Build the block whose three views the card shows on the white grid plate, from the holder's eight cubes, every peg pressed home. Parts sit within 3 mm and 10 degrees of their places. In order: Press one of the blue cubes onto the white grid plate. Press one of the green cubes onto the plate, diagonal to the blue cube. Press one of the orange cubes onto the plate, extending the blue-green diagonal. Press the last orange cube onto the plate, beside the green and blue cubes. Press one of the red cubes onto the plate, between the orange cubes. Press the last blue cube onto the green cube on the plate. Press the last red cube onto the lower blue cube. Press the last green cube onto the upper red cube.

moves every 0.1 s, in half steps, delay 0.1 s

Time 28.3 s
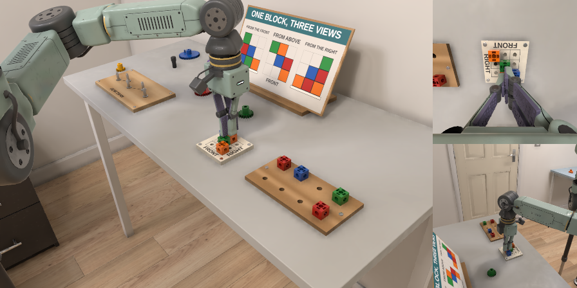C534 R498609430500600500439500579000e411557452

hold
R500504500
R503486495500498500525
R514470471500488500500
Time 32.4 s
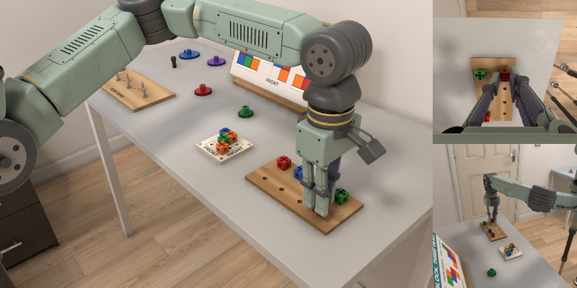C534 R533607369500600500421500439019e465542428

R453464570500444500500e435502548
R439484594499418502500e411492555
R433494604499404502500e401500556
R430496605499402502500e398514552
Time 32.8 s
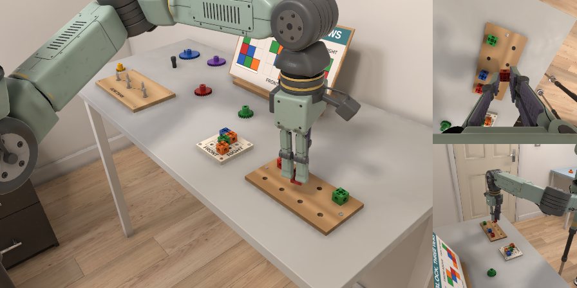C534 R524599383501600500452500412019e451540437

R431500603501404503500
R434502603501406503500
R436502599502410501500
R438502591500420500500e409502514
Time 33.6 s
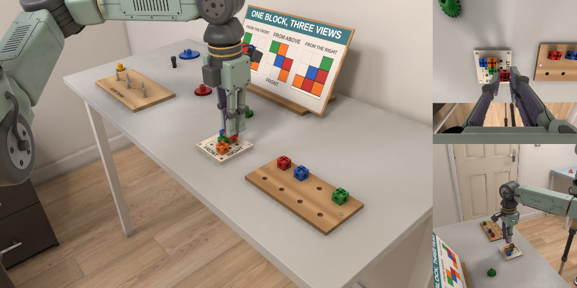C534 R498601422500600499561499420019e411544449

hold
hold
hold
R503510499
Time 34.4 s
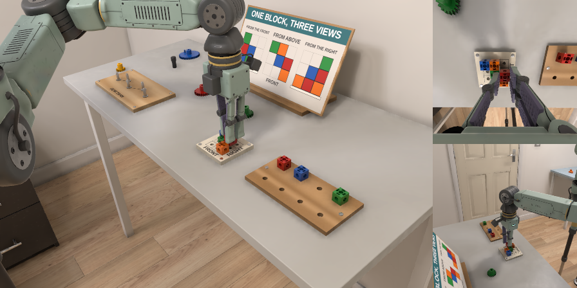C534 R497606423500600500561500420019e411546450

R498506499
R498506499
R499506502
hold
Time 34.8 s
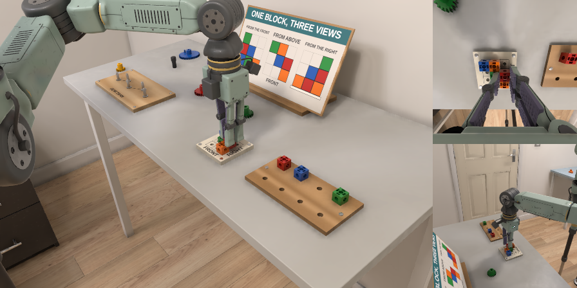C534 R497608423500600500561500421019e411547450

hold
R500502500500500500510
R500502500501500498507
hold
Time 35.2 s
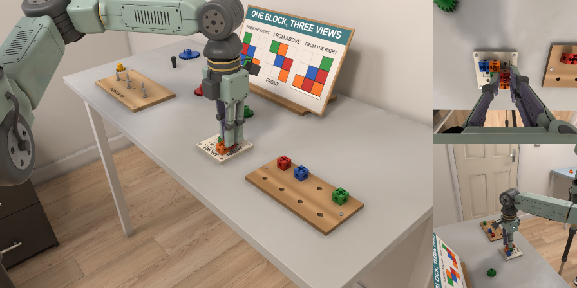C534 R497608423500600500561500421020e411547450

R500502500500500500500
R500500500
R500490500
R500482500
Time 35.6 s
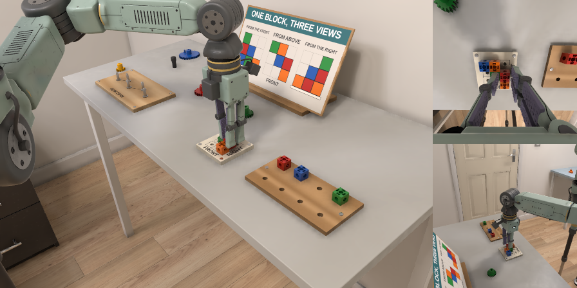C534 R497608423500600500561500421026e411547450

R500486500
hold
hold
R500500500500500500474
hold
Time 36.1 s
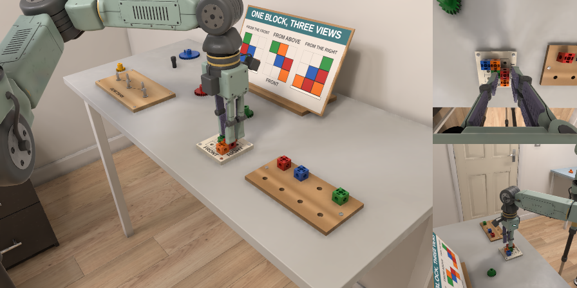C534 R497605423500600500561500421026e410546450

hold
hold
hold
hold
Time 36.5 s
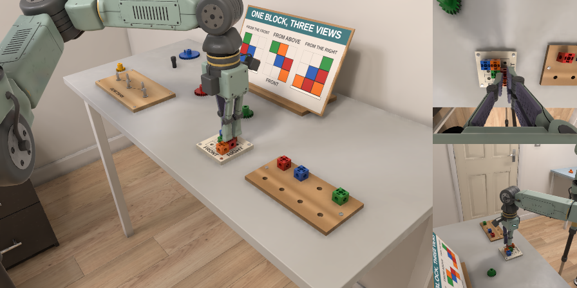C534 R497605423500600500561500421003e410546450

R500502500
R500510500
R500518500
R500526500
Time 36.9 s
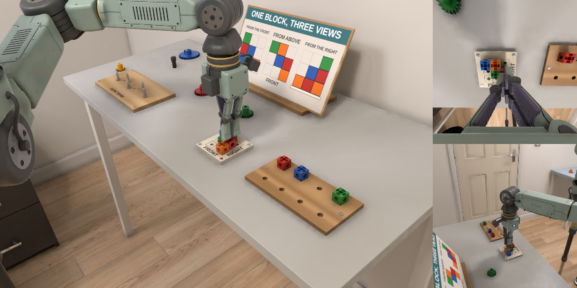C534 R497606423500600500561500421000e410546450

R500530500
R500526500
hold
hold
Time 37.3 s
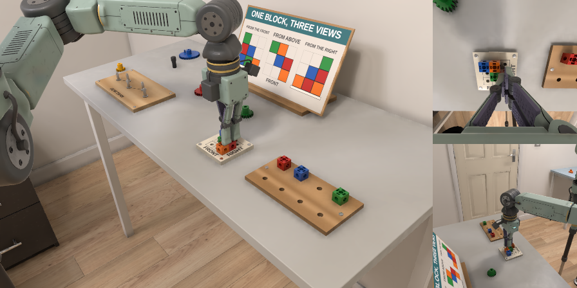C534 R497609423501600500561500421000e411547450

R500506500
R504486498500500500525
R519470483
R535464467500502500500
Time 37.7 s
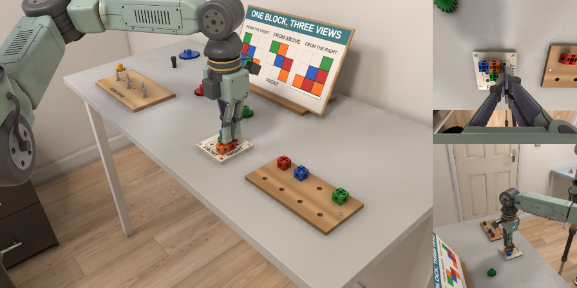C534 R498607423500600500561500421000e411547450

R557476450500504500500
R574490436500504500500
R579496430500506500500
R580498429500506500500
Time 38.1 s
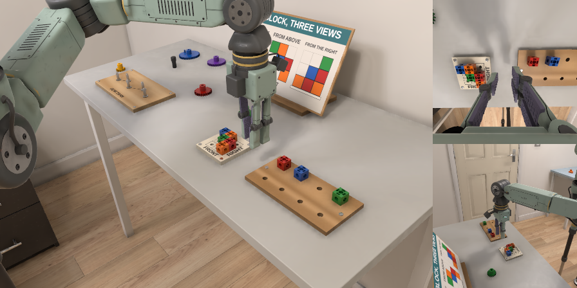C534 R511602411500600500558500419031e425543448

R577500431500506500500
R566504441
R548514456501502498500
R529522473
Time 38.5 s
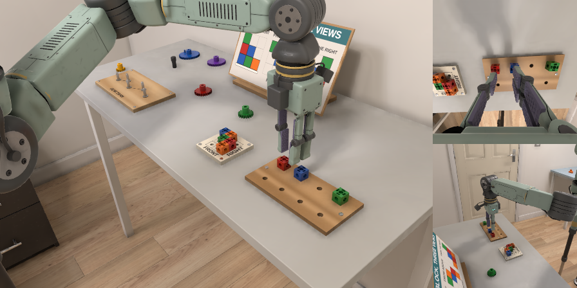C534 R527603397499600500556501417031e446542440

R515516490
hold
R500500500
hold
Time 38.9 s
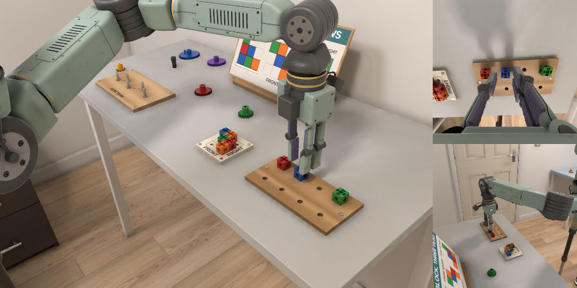C534 R530605394500600500555501417031e451544438

R500502500
R500516500
R503532499
R503530499e504522505
R501520498498500499469
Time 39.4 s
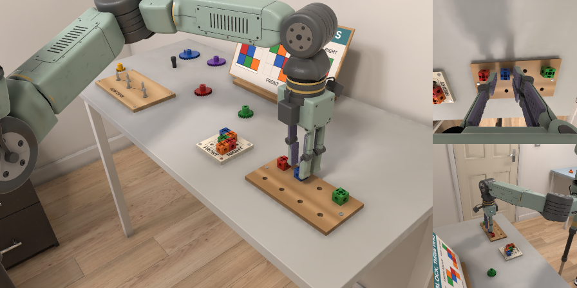C534 R530609394500600500555501417031e452545439

R500512500
hold
hold
hold
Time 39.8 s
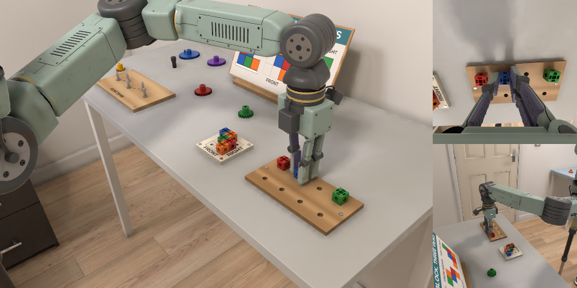C534 R530612394500600500555500417020e452548439

R500490500
R497478501500502500500
R486462513500514500500
R471454527500532500500
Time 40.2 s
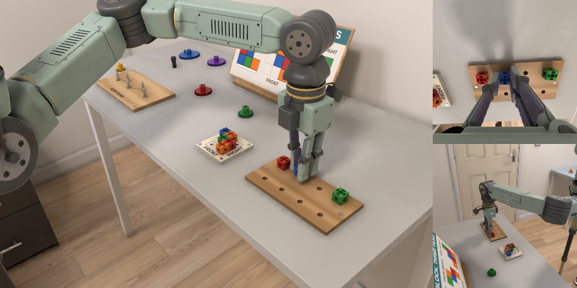C534 R530610394500600500555500416019e451547439

R454464543500556500500
R442480552502576501500
R435490560502588501500
R435496560499588502500
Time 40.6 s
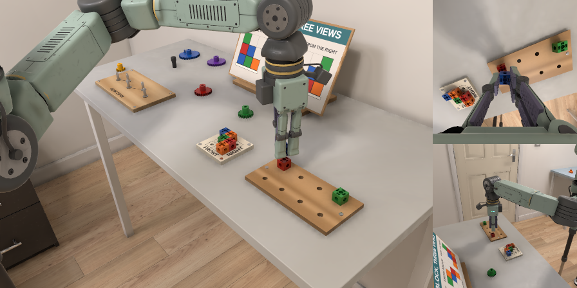C534 R521602403501600500518500402019e440546444

R436500558499586502500
R434502559502588501500
R435500557502588501500
R440500556501580503500
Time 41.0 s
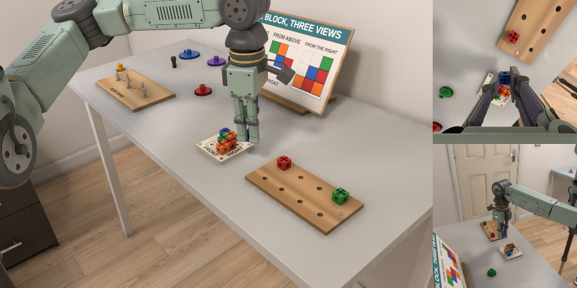C534 R506602416501600500452500412019e423552450

R449502549499554502500
R460504537500526500500e451502501
R478508518e471484497
R495510504e490480497
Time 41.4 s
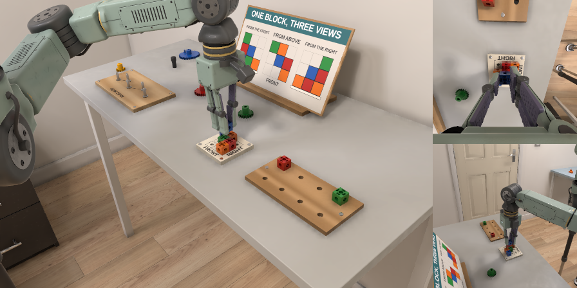C534 R495602427501600500421500439019e409555452

R500506500e499488497
hold
hold
hold
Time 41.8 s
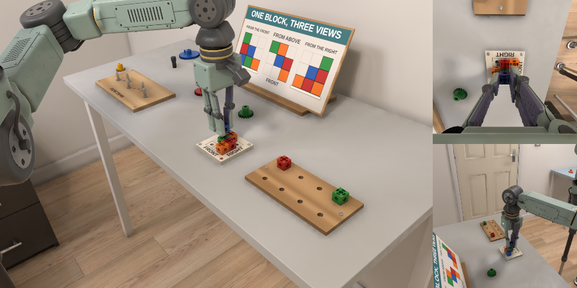C534 R494603427500600500421500439019e407553452

R500508500
R500514500
R501512498
R501510498
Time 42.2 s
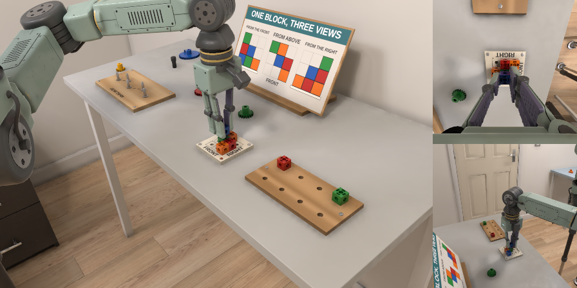C534 R494605427500600500421500439019e407554452

R500516500
R500522500
R500524500
R500520500
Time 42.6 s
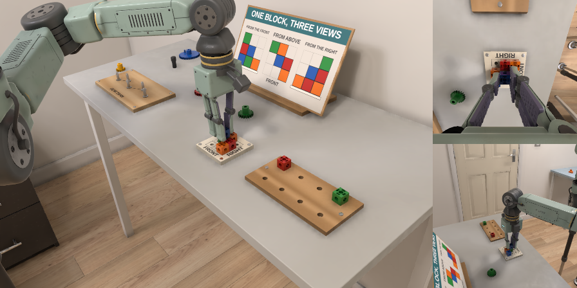C534 R494607427500600500421500439019e407554452

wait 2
R500510500
R500502500499500502510
R500502500499500502507
hold
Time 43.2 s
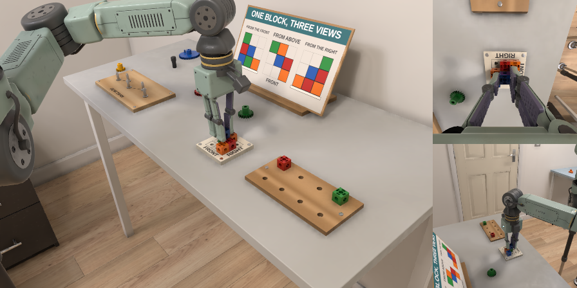C534 R494607427500600500421500439021e407555452

hold
hold
hold
R500482500
R505464496500500500505
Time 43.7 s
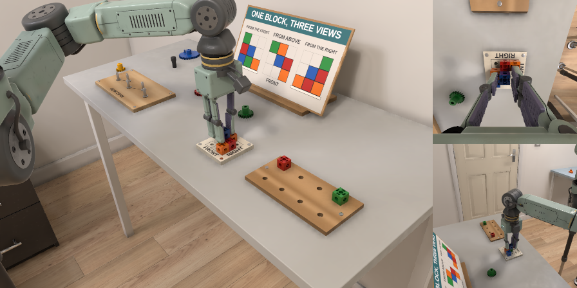C534 R494607427500600500421500439026e407555452

R523456481
R547460463500502500500
R573476441
R590492428500504500500
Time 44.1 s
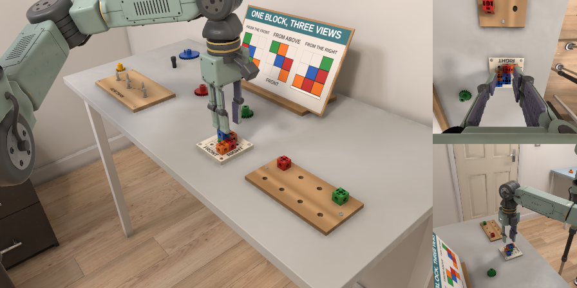C534 R499598423500600500420500440031e414550451

R592506424
R584518431501502498500
R558534452501502498500
R531544474
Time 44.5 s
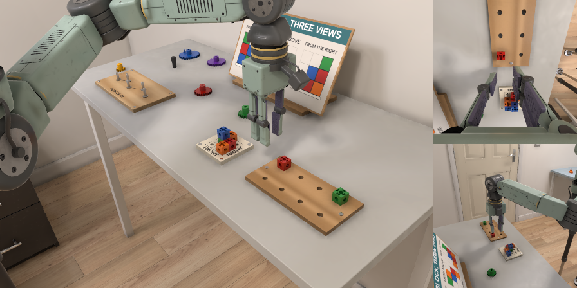C534 R518599407499600500419499441031e438547446

R512534491
hold
hold
hold
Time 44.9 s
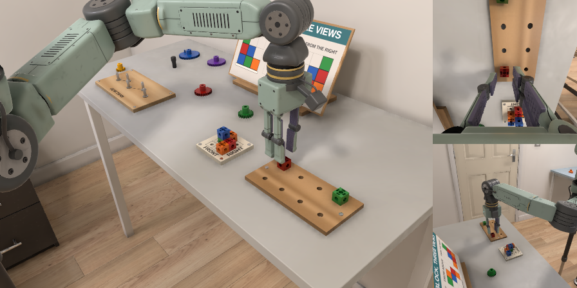C534 R523605404500600500419500442031e443550444

R500518500
R503534499
R503532499
R500520500500500500469
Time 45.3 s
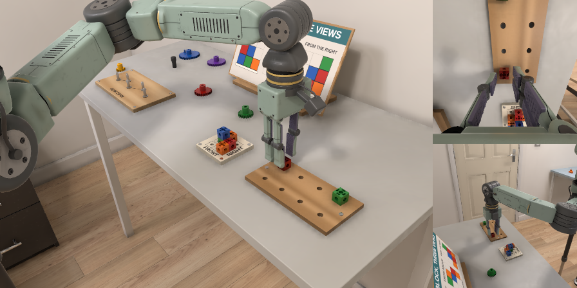C534 R523609403500600500419500442031e443552445

R500510500
R500506500
hold
hold
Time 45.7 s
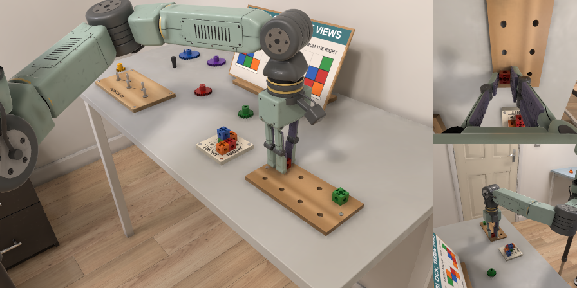C534 R523612403500600500419500442020e443553445

hold
hold
R500490500
R499476502500502500500
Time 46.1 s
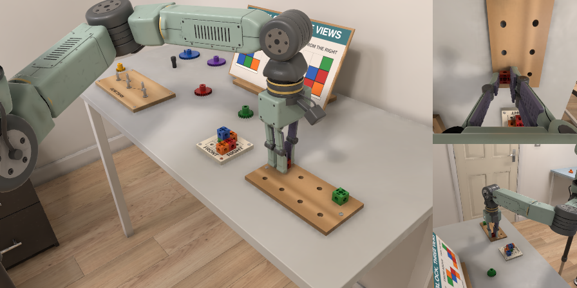C534 R523612403500600500419500442019e443553445

R493456508500516500500
R486444517500534500500
R472450532500558500500
R459462548500578500500
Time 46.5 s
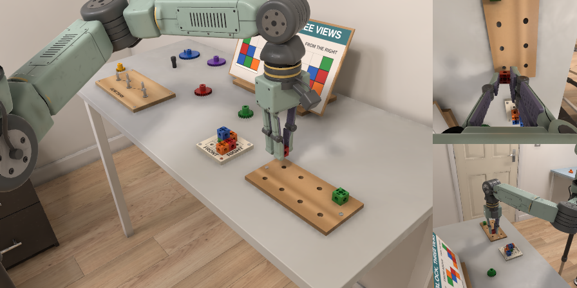C534 R521603405500600500412500453019e441550445

R449478556500586500500
R448490558502588501500
R448498558502588501500e437498512
R448500558501588503500e436500511
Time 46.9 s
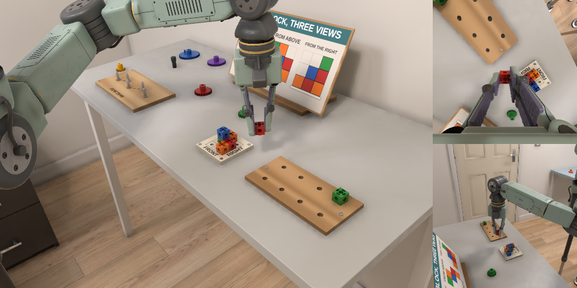C534 R511598417501600500401501513019e428553450

R448500558499586502500e435502509
R448504558500584500500e431492504
R455506550502558501500e443494502
R467510537502528501500
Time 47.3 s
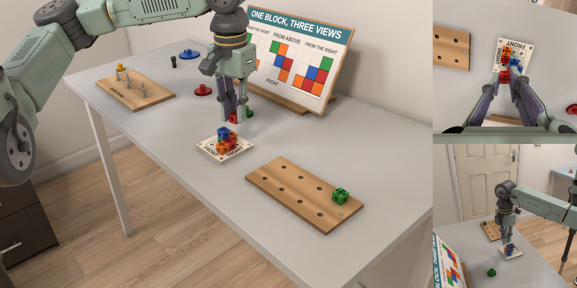C534 R499598430501600500430501571019e413552451

R484514521
R497512505500502500500
hold
hold
